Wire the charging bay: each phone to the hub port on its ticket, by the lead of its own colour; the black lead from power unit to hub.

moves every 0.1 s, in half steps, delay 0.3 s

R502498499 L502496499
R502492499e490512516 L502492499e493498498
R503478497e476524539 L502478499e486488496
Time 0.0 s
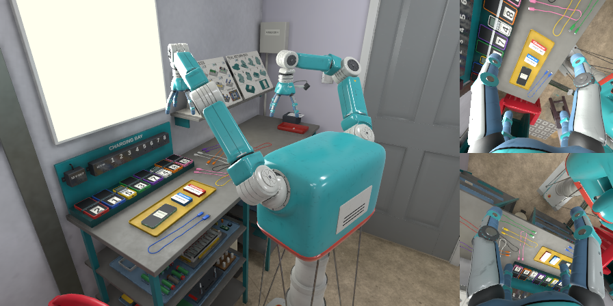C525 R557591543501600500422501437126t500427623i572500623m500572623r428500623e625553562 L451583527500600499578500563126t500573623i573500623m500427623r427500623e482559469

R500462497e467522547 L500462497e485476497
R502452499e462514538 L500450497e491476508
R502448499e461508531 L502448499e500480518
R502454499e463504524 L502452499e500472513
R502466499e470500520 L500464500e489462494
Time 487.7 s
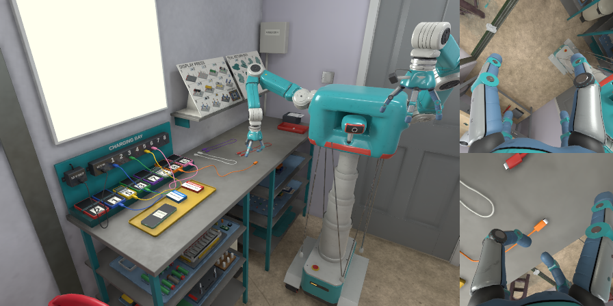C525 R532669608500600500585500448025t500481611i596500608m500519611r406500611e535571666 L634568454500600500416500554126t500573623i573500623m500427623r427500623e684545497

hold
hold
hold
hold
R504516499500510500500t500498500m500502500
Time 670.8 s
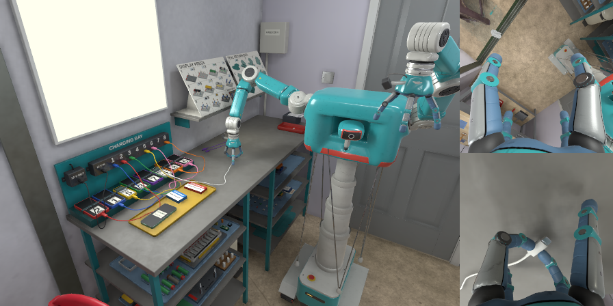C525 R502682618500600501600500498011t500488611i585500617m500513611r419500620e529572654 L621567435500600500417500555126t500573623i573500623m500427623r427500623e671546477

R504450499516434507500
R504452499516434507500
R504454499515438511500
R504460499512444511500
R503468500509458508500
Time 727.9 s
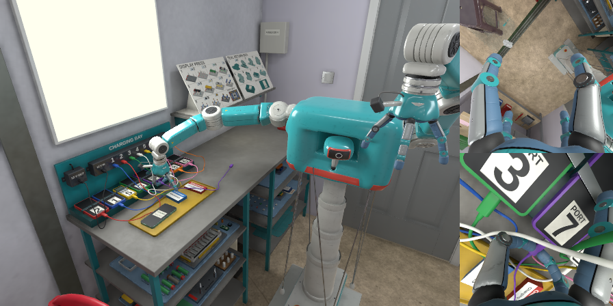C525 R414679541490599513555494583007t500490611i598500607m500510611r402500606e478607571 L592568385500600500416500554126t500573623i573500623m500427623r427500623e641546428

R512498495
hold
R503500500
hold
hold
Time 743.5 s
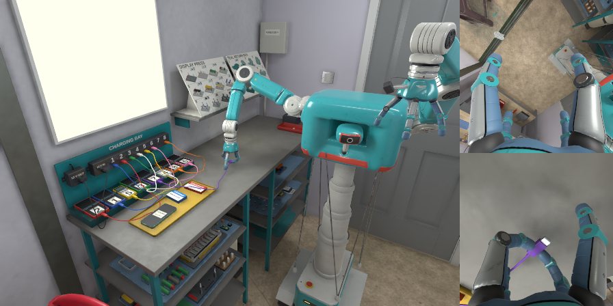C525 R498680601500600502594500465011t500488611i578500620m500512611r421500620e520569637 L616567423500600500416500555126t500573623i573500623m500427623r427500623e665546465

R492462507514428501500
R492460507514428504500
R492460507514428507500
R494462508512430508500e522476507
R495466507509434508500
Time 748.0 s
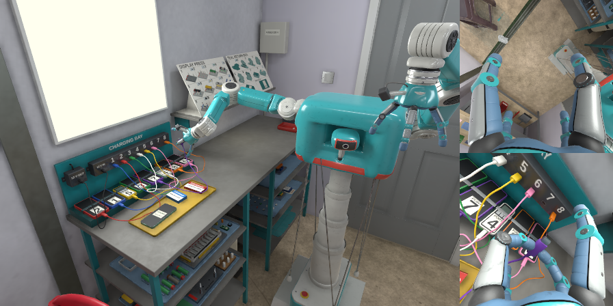C525 R432639575429551547555500583011t500488611i576500622m500512611r423500621e499587612 L605567407500600500416500555126t500573623i573500623m500427623r427500623e655546449

R459490520513498518500
R481494511506500510500
R495496504
hold
hold
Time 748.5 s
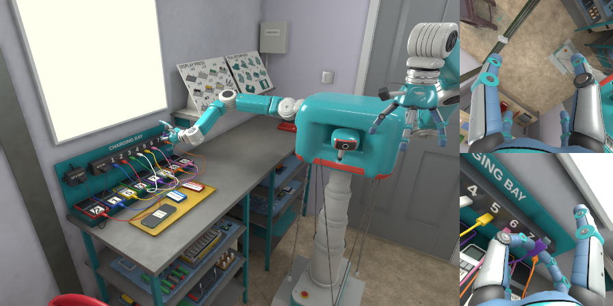C525 R413634583418519554555500584011t500488611i576500622m500512611r423500621e496596609 L605567407500600500416500555126t500573623i573500623m500427623r427500623e655546449

hold
Ri506500497r494500497
hold
Ri506500497r494500497
Ri506500496r494500496
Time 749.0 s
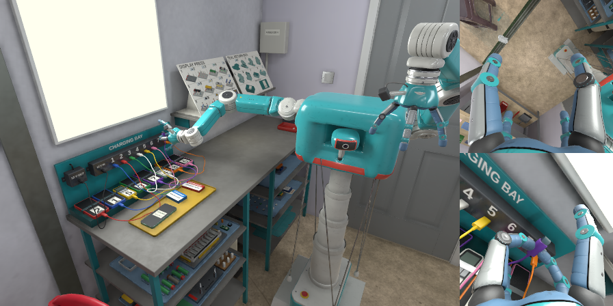C525 R412634584418517554555500584011t500488611i576500622m500512611r423500621e496597608 L605567407500600500416500555126t500573623i573500623m500427623r427500623e655546449

Ri506500496r494500496
Ri506500496r494500496
Ri506500496r494500496
Ri506500496r494500496
hold
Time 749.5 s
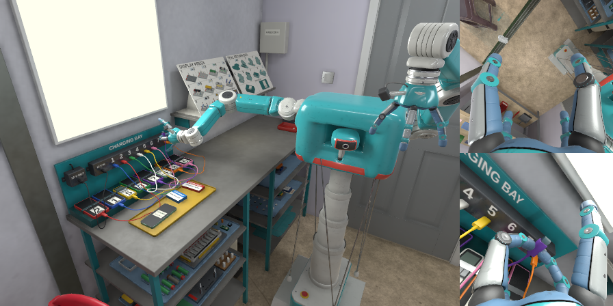C525 R412634584418517554555500584011t500488611i585500617m500512611r415500617e496597608 L605567407500600500416500555126t500573623i573500623m500427623r427500623e655546449

hold
hold
hold
R500498503
R489500509501500502500e500496497
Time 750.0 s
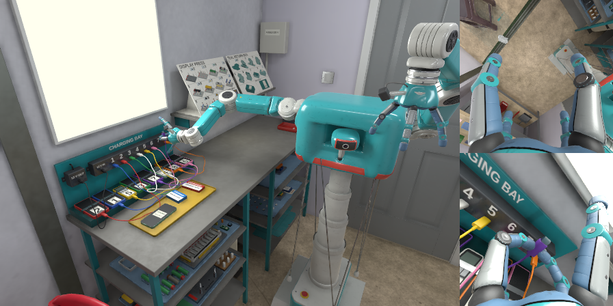C525 R412634584418517554555500584011t500488611i592500612m500512611r408500612e496597608 L605567407500600500416500555126t500573623i573500623m500427623r427500623e655546449

R480502517504500505500e498494491
R473502523505500506500e497490487
R468502525505500506500e494490481
R470500523504500507500e495488478
R474500519504500507500e495490478
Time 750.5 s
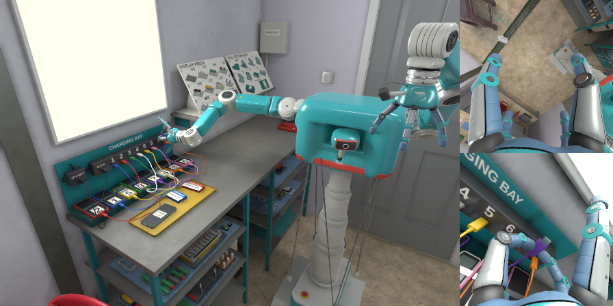C525 R410634585417515554555500584011t500488611i593500612m500512611r408500612e496596607 L605567407500600500416500555126t500573623i573500623m500427623r427500623e655546449

R479498518504500507500e494496481
R482498516504500505500e497500487
R485500513
R485502513
R489506509
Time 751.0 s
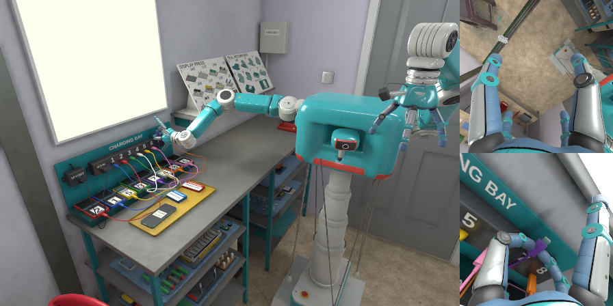C525 R402635591417507555555500584011t500488611i593500612m500512611r408500612e494594602 L605567407500600500416500555126t500573623i573500623m500427623r427500623e655546449

R494506505
R497506503
R498506504
hold
R500506503500500500500
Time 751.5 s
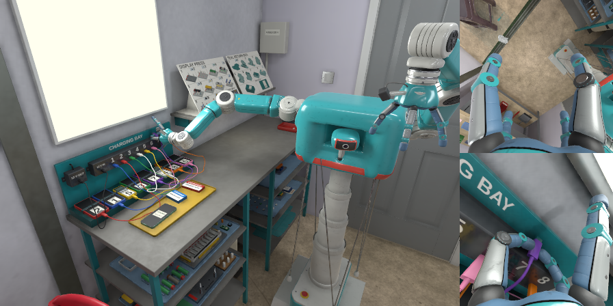C525 R398636593417506555555500584011t500488612i593500612m500512611r408500612e494595600 L605567407500600500416500555126t500573623i573500623m500427623r427500623e655546449

hold
hold
Rt500505496i502500498m500492495r498500498
Rt500510492i498500501m500485489r502500501
Rt500514489i495500504m500479483r505500504
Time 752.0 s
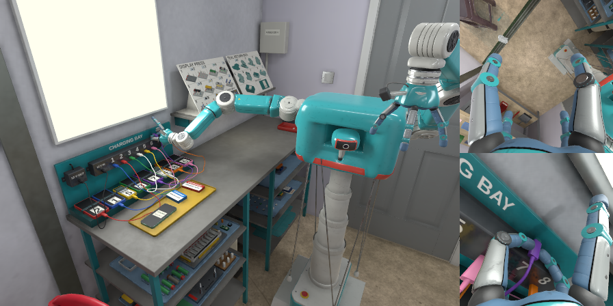C525 R398636593417506555555500584011t500488612i593500612m500512611r408500612e494596600 L606568407500600500416500555126t500573623i573500623m500427623r427500623e655546449

hold
R504502499499500498500i495500504r506500504
R513502494496500495500i494500504r506500504
R525502483494500490500t500515488i494500504m500479482r506500504
R537504476491498484500i495500503r506500503
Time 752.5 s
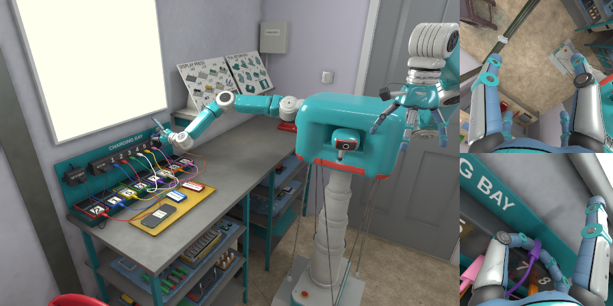C525 R398636593417506555555500584011t500488611i590500614m500512611r411500614e494596600 L606568407500600500416500555126t500573623i573500623m500427623r427500623e655546449

R542512475486500478500i495500503r505500503
R537520476481500474500
R527532482479500473500i497500502r504500502
R516540491483500475500
R507536499490500482500
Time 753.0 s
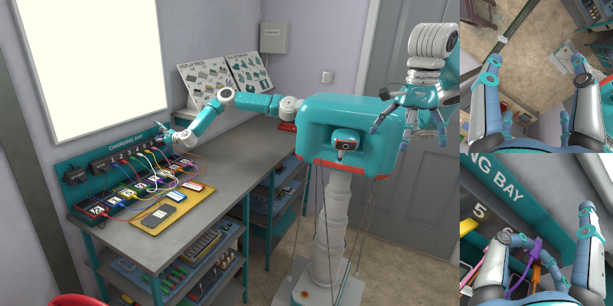C525 R405638589418520554555499584010t500488612i582500619m500512612r419500619e495591603 L605567407500600500416500555126t500573623i573500623m500427623r427500623e655546449

R500526503i500500499r502500501
R500512503497500497500
hold
Ri497500501r501500500
hold
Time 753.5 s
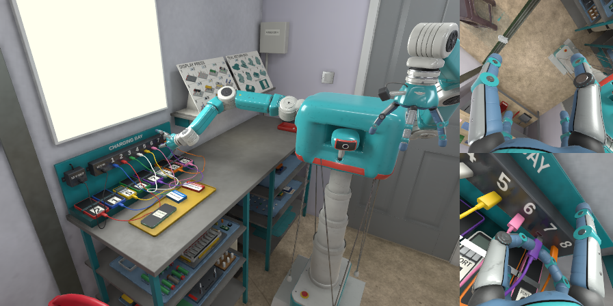C525 R409648586423541550554500584010t500488612i579500621m500512612r423500621e495591604 L605567407500600500416500555126t500573623i573500623m500427623r427500623e655546449

hold
R497498505
R492500509498502501500
R489500509
R491498508
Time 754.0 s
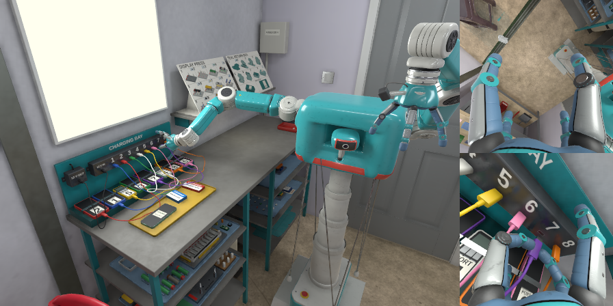C525 R409649586424542550554500584010t500488612i577500621m500512612r425500622e495591604 L605567407500600500416500555126t500573623i573500623m500427623r427500623e655546449

R492496507
R494496505
R494494505
R494494508
hold
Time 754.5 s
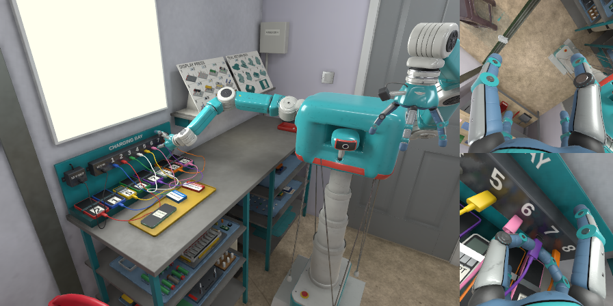C525 R407649588424542550555500583010t500488612i576500621m500512612r425500622e495592603 L605567407500600500416500555126t500573623i573500623m500427623r427500623e655546449

R497496505
hold
hold
Rt500520481m500472470r499500500
Rt500525473m500468458
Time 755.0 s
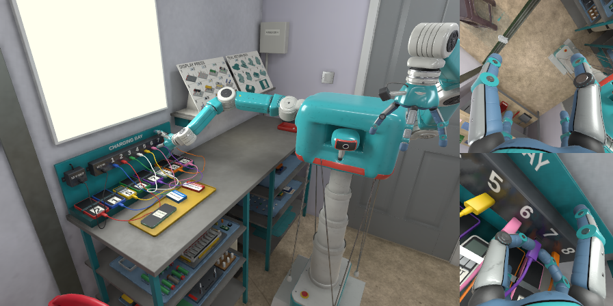C525 R406649588424542550555501583010t500488612i576500621m500512612r425500622e495592603 L606567407500600500416500555126t500573623i573500623m500427623r427500623e655546449

Rt500525472m500467457
Rr501500500
Rm500467456
Rt500525471i499500501
R495498507
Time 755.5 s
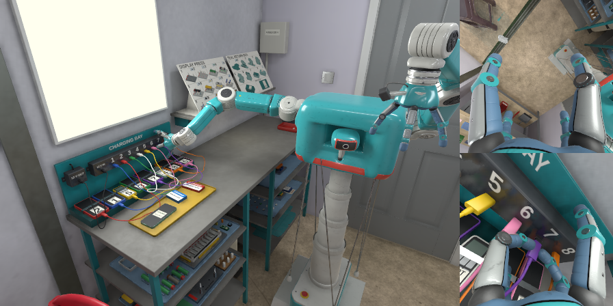C525 R406649588424542550555501584010t500489612i576500621m500512612r423500622e495592603 L606568407500600500416500555126t500573623i573500623m500427623r427500623e655546449

R494498508
R491496511
R488498513
R486498515
R485498516
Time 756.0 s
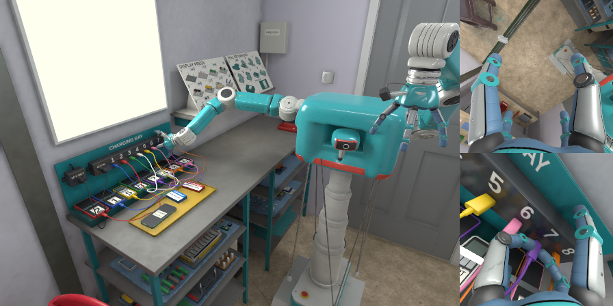C525 R406649588424542550555501584010t500489612i576500622m500512612r425500622e495592603 L606568406500600500416500555126t500573623i573500623m500427623r427500623e655546449

R482498518
R483498520
R483498520
Rm500466458
hold
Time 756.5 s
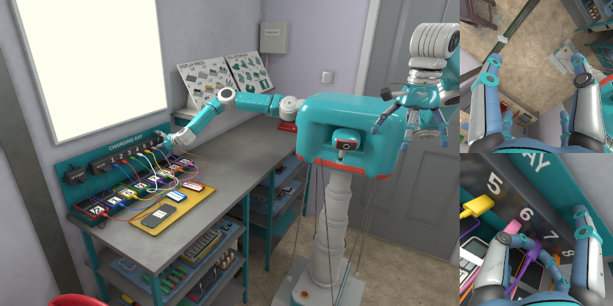C525 R405649588424542549555501584010t500489612i575500622m500513611r425500622e495593603 L606568406500600500416499555126t500573623i573500623m500427623r427500623e655546449

hold
hold
hold
hold
hold
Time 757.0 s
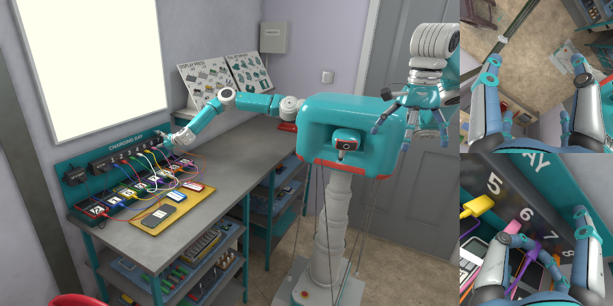C525 R405649588424542549555501584011t500489612i575500622m500513611r425500622e495592603 L606568406500600500416499555126t500573623i573500623m500427623r427500623e655546449

R486498517501498502500
R490496513501494502500
R492496512501494502500
R491496511501496502500
R489498512
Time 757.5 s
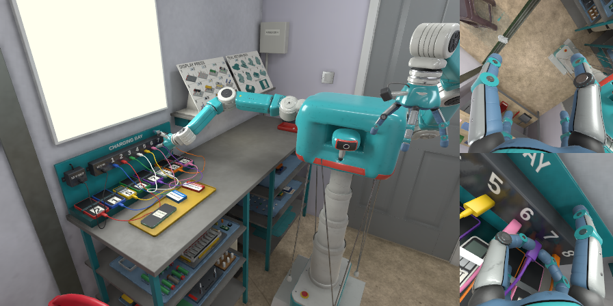C525 R405649588423542548553500585010t500488612i575500622m500512611r425500622e495592603 L606568406500600500416500555126t500573623i573500623m500427623r427500623e655546449

R488498513
hold
R486498515
R485496516
R483496517
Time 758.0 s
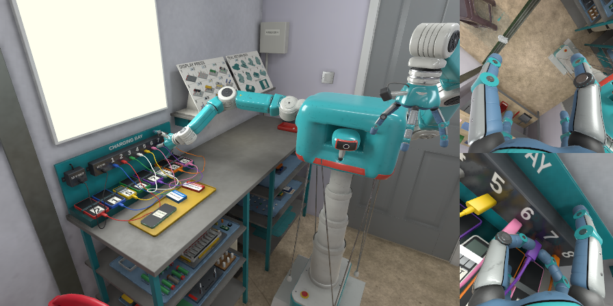C525 R405649589422542546551500586010t500488612i575500622m500512611r425500622e495591604 L606568406500600500416500555126t500573623i573500623m500427623r427500623e655546449

R483496517501500502500
hold
hold
hold
hold
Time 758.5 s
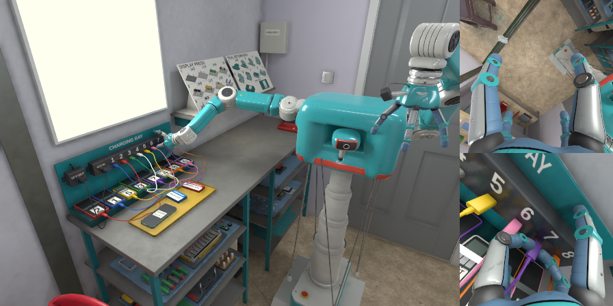C525 R405649589422542546551500586010t500489612i575500622m500512611r425500622e495591604 L606568406500600500416499555126t500573623i573500623m500427623r427500623e655546449

hold
R483496517501500502500
R486496515501498502500
R489496512501494502500
R489496512501494502500
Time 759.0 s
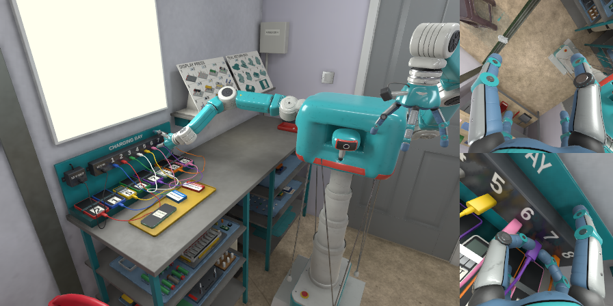C525 R405649589422543546551501586010t500489612i575500622m500512611r425500622e495591605 L606568406500600500416499555126t500573623i573500623m500427623r427500623e655546449

R489496512501496502500
R488496513
R485496516
R483496517
R482496518
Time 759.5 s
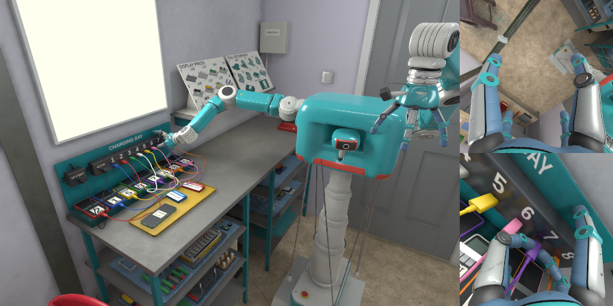C525 R405649589420543543547501588010t500488613i575500622m500512611r425500622e496590606 L606567407500600500416500555126t500573623i573500623m500427623r427500623e655546449

R480498517
R482498518t500526470m500467461
R482498518
hold
hold
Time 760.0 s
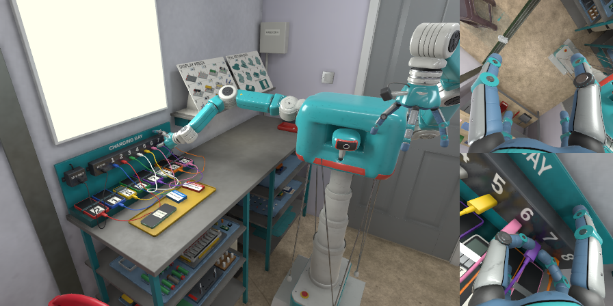C525 R405648589420543542547501588010t500488613i575500622m500512610r425500622e496590606 L606568406500600500416499555126t500573623i573500623m500427623r427500623e655546449

R492498512
R498498507
R500498506503500500500
hold
hold
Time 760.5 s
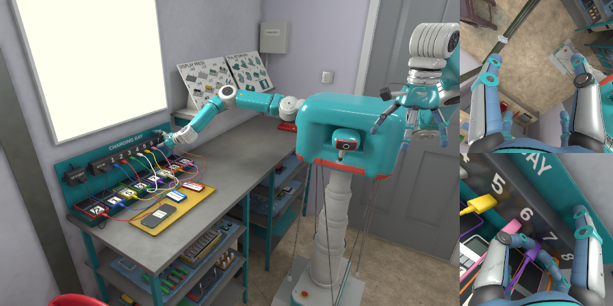C525 R405648589420542542547501588010t500488613i575500622m500512610r425500622e496590606 L606568406500600500416500555126t500573623i573500623m500427623r427500623e655546449

Rt500526470
Rt500521478i505500497m500473472r495500498
Rt500507491i514500492m500489491r489500494
Rt500495498i515500491m500504500r485500491
Rt500494499m500507501
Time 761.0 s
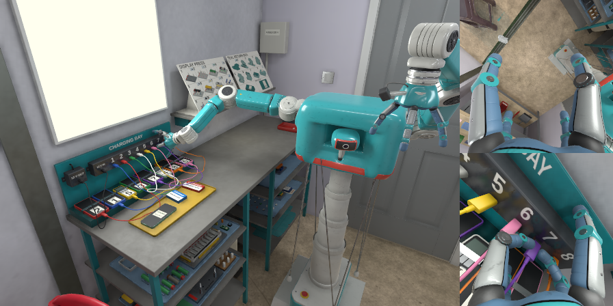C525 R405648589420542542547500588010t500488613i576500622m500511610r425500622e496590607 L606568407500600500416500555126t500573623i573500623m500427623r427500623e655546449

Rt500494499i510500492m500509502r491500493
Rr493500495
Rt500499500m500506502
Rm500505502r497500498
Rr499500499
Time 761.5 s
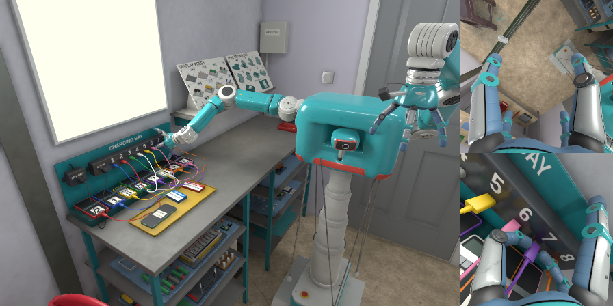C525 R405648589420542543547500588020t500482611i593500611m500516610r409500612e496590606 L605568407500600500416500555126t500573623i573500623m500427623r427500623e655546449

Rt500501500
R503500503
hold
Rm500503502
hold
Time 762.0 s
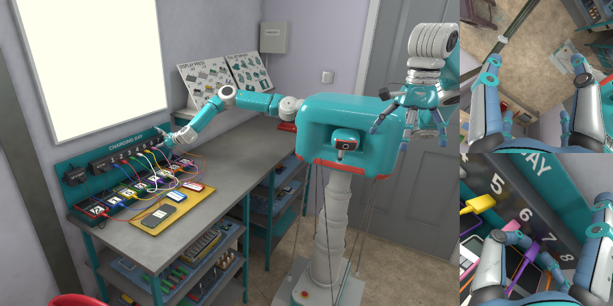C525 R405648589420542543547500588023t500482611i596500608m500518611r404500609e496590606 L605568407500600500416500555126t500573623i573500623m500427623r427500623e655546449

hold
R506500500498502501500
R510502497498504501500
R515504493499506498500
R518504490499508498500
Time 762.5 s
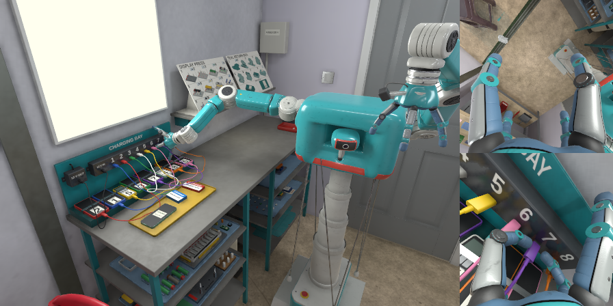C525 R405648589420542543547500588022t500482611i596500608m500518611r404500609e496590606 L605568407500600500416500555126t500573623i573500623m500427623r427500623e655546449

R519506489499508498500m500502501
R518506490499508498500
R513500491498506501500m500499500
R512498492498506501500m500498499
R507498496
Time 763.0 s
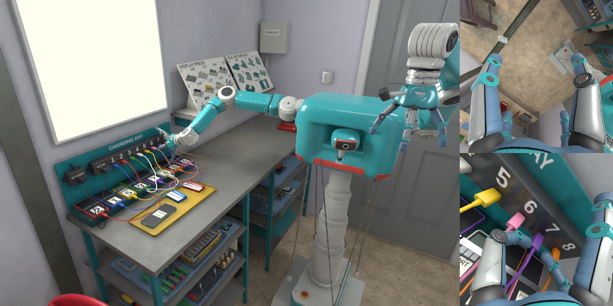C525 R409649587423543548552500585024t500482611i596500608m500520612r404500609e496591605 L605568407500600500416500555126t500573623i573500623m500427623r427500623e655546449

hold
R501498502
hold
Rt500504500m500495499
hold
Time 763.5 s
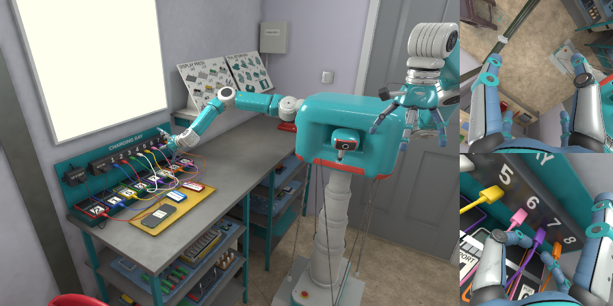C525 R411650586425543550555500583023t500482611i596500608m500518612r404500609e495591604 L605567407500600500416500555126t500573623i573500623m500427623r427500623e655546449

Rt500504500m500495500
Rt500504500m500495500
Rt500504500m500495500
Rt500504500m500495500
Rt500505500m500495500
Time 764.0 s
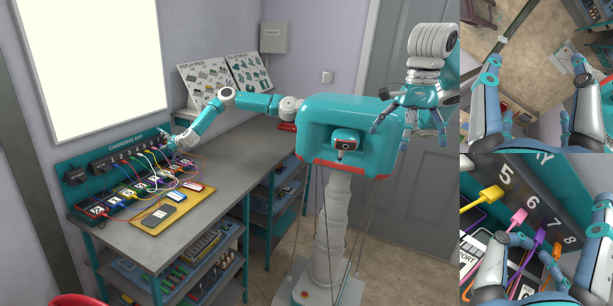C525 R411650586424543550555500583014t500487611i596500608m500514611r404500609e495591604 L605567407500600500416500555126t500573623i573500623m500427623r427500623e655546449

Rt500505500m500495500
Rt500505500m500495500
Rt500499500
Rt500504497i499500501m500493495r501500501
Rt500505496i497500502m500492494r503500502
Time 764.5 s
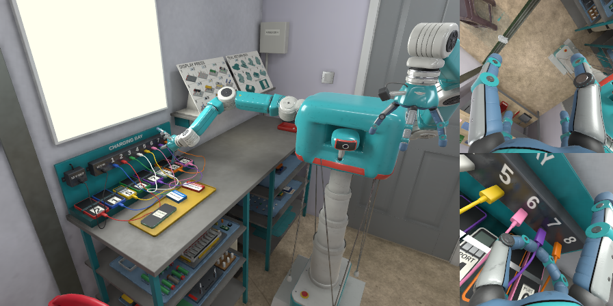C525 R411650586424543550555500583001t500493611i596500608m500507612r404500609e495591604 L605568407500600500416500555126t500573623i573500623m500427623r427500623e655546449

Ri497500503m500493495r503500503
Rr503500502
Ri498500502r502500502
hold
hold
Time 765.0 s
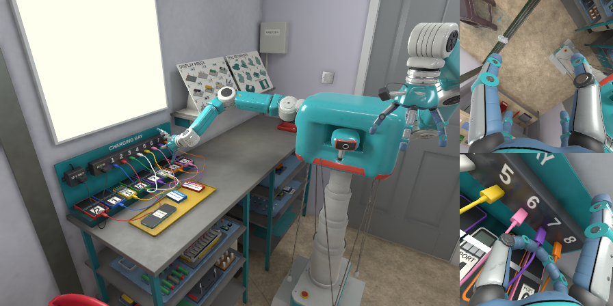C525 R411650586424543550555500583000t500493611i594500610m500506612r406500610e495591604 L605567407500600500416500555126t500573623i573500623m500427623r427500623e655546449

hold
R497498505r499500499
R492498507
R488498510
R485498513t500506496i499500501m500492494r501500501
R483498517
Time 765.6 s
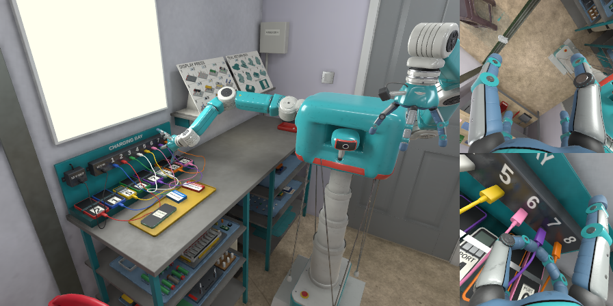C525 R411650586424543550555500583000t500493611i592500612m500506612r408500612e495591604 L606567407500600500416500555126t500573623i573500623m500427623r427500623e655546449

R483498517t500507496m500490493
R483498517t500507496i501500499m500489493r501500500
R482500518t500508495i501500499m500488492
R482502518
Rt500509495i499500501m500486492r502500502
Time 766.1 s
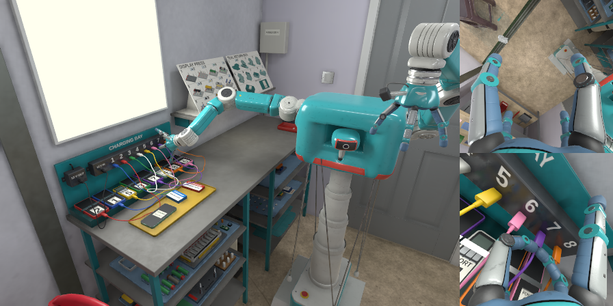C525 R409649587424543549555500584001t500493611i591500613m500508611r408500612e495592604 L606568406500600500416500555126t500573623i573500623m500427623r427500623e655546449

Rt500509495i498500502m500485491r502500502
hold
Rt500509494i499500500m500484490r502500501
R487502516t500505496i502500499m500489493r499500499
R492500512t500496500i503500497m500500499r495500496
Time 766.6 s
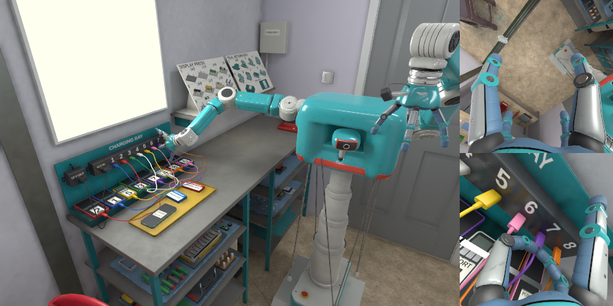C525 R408649587424543549555501584001t500494610i592500613m500508610r409500613e495592604 L606568406500600500416499555126t500573623i573500623m500427623r427500623e655546449

R494500508500500500500t500490501i506500495m500508501r493500494
R500500503t500489502i505500495m500510502
R504498499t500489503m500512503
R506496498m500510503
R510492494499500498500t500499501m500503501
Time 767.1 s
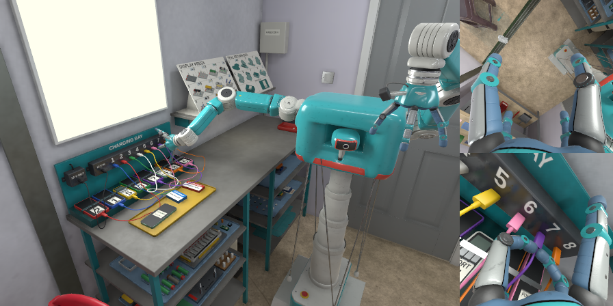C525 R408649587424543550555501584003t500491608i593500612m500508608r407500611e495592604 L606567407500600500416500555126t500573623i573500623m500427623r427500623e655546449

R518486490497500497500t500501500i502500498m500499500
R530476482495500494500t500502500i502500498
R543470473492500488500i502500498
R557466465486500478500i502500498
R567466458478500469500i502500498
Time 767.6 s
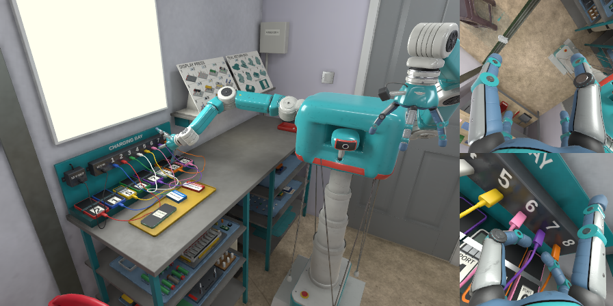C525 R410648585425544549555501584024t500482612i592500612m500519612r404500608e495590605 L605567407500600500416500555126t500573623i573500623m500427623r427500623e655546449

R579470451471500457500
R586476444466500448500
R592482445464500446500
R596486446466500448500
R600488448470500452500
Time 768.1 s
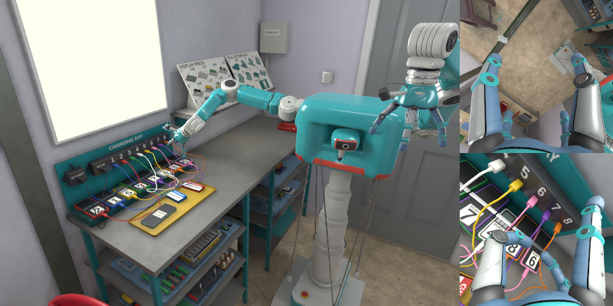C525 R427641575439568540555501584021t500483611i590500614m500518611r404500608e499581610 L605567407500600500416500555126t500573623i573500623m500427623r427500623e655546449

R602488450471500457500
R597490453475500461500
R590490460477500464500
R570492468482500473500
R547494478487502482500
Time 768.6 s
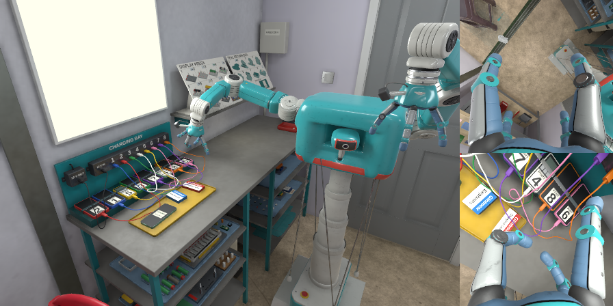C525 R455638559478596514555500584021t500483611i590500614m500518611r404500608e502576614 L605567407500600500416500555126t500573623i573500623m500427623r427500623e655546449

R525496489492502488500
hold
hold
hold
hold
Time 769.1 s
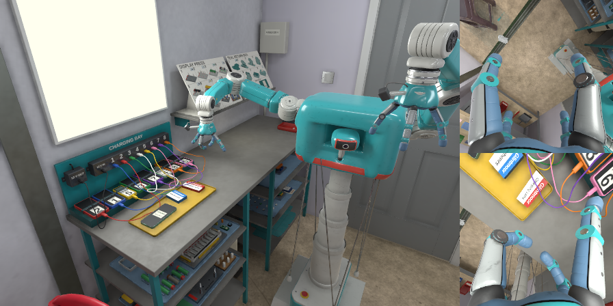C525 R472637551500600500555500583021t500483611i590500614m500518611r404500608e504574615 L605567407500600500416500555126t500573623i573500623m500427623r427500623e655546449

hold
hold
hold
hold
hold
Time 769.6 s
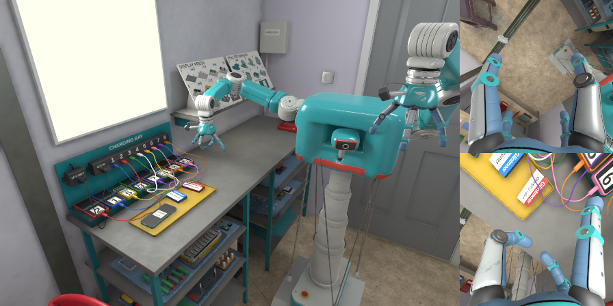C525 R472637551500600500555500583021t500483611i590500614m500518611r404500608e504574615 L605567407500600500416500555126t500573623i573500623m500427623r427500623e655546449

hold
hold
hold
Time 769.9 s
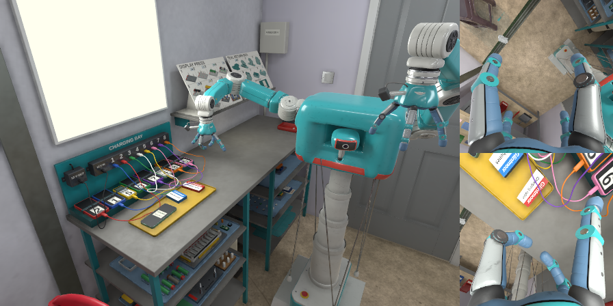C525 R471637551500600500555500583021t500483611i590500614m500518611r404500608e504574615 L605567407500600500416500555126t500573623i573500623m500427623r427500623e655546449

hold
R501498502
done
